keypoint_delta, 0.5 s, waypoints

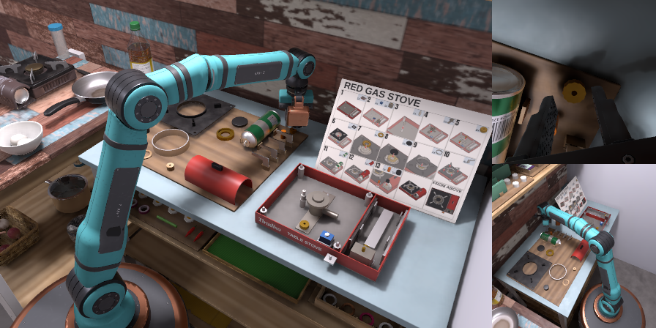R 164 781 1174, 0 100 0, 100 0 -3, 37. Camera 830, 0 64 77, 100 0 0

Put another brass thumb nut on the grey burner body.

R501527499
